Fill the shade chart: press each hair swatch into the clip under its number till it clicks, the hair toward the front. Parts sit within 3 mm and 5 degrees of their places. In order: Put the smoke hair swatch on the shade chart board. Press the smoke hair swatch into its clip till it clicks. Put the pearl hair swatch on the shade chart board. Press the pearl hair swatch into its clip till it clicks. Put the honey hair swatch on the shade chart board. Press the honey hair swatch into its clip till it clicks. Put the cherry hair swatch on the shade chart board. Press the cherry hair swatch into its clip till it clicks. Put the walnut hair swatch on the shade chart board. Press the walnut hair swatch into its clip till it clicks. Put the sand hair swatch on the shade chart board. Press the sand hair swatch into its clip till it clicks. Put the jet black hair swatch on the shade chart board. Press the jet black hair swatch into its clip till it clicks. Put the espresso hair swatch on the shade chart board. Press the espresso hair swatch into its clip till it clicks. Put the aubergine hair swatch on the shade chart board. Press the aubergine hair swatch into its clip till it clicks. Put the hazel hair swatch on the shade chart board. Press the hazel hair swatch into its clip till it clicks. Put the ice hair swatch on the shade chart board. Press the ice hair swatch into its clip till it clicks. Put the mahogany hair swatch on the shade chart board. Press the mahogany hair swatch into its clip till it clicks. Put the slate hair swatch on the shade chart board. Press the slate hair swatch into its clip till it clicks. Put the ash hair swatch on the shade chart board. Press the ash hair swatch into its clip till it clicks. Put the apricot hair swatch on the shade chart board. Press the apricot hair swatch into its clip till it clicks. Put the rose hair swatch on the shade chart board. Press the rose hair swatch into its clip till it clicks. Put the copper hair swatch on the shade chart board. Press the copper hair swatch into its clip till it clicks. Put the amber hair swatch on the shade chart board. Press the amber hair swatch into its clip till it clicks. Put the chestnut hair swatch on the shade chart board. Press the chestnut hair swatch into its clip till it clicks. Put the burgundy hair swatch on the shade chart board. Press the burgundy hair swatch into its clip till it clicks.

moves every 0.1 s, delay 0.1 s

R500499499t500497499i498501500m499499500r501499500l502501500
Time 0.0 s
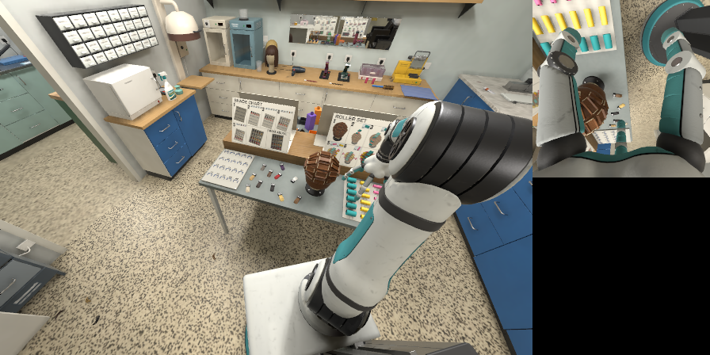C548 R606642369500600500402500480158t500410647i585472647m553573647r447573647l415472647e557534292 E489548

Rt500483490i494502501m497495501r503495501l506502501
Rt500477485i483506505m489485505r511485505l517506505
Rt500478484i482506505m489485505r511485505l518506505
Rt500486489i482506504m489485504r511485504l518506504
Rt500493494i482506502m489485502r511485502l518506502
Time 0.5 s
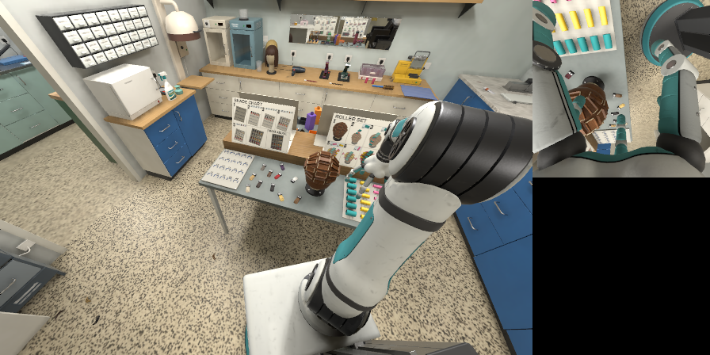C548 R606642369500600500402500480158t500386631i569478651m543559651r457559651l431478651e557534292 E489548

Ri482506501m489485501r511485501l518506501
Ri482506500m489485500r511485500l518506500
Ri482506499m489485499r511485499l518506499
Ri483506498m489485498r511485498l517506498
Ri486505497m489485497r511485497l514505497
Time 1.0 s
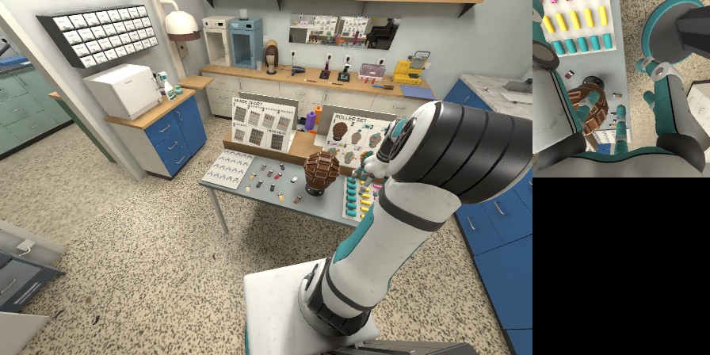C548 R606642369500600500402500480124t500381627i543486652m527537652r473537652l457486652e557534292 E489548

Ri490503497m490486496r510486496l510503497
Ri493502497m491488496r509488496l507502497
Ri494501497l506501497
Ri496501498l504501498
hold
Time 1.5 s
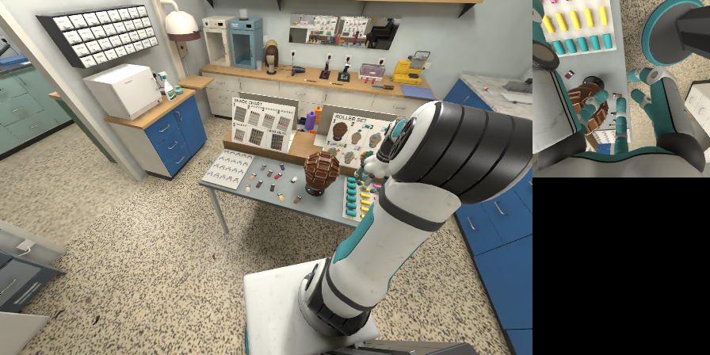C548 R606642369500600500402500480095t500381627i528491647m514519647r486519647l472491647e557534292 E489548

hold
R500499498
hold
R500499499
hold
B501501499
B505507495
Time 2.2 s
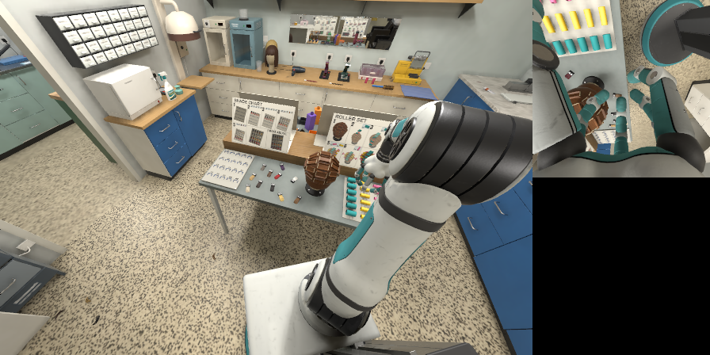C548 R606642369500600500402500480093t500381627i527491647m513518647r487518647l473491647e557534292 E489548

B511517487
B519528478
B526538471
B532545465
B535548462
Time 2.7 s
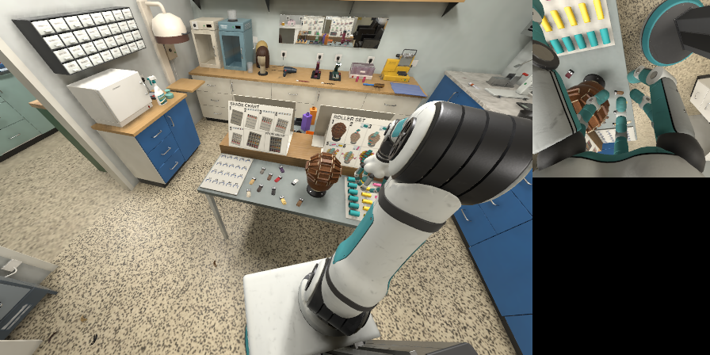C548 R605642369500600500402500480093t500381627i527491647m513518647r487518647l473491647e558534291 E489548

B536549460
B535548461
B532545464
B527538470
B521529477
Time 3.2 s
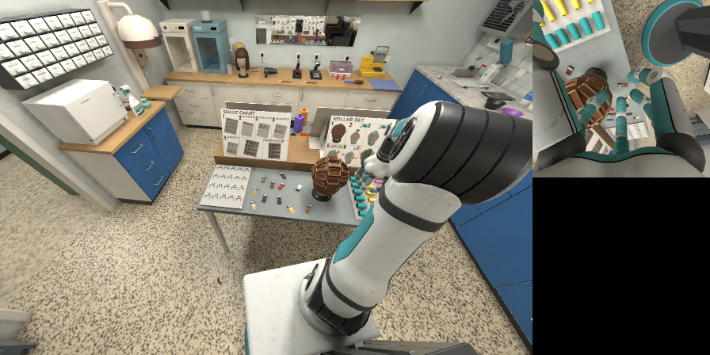C548 R606642369500600500402500480093t500381627i527491647m513518647r487518647l473491647e560534291 E489548

B513519485
B505509493
B503508494
B506517488
B511531479
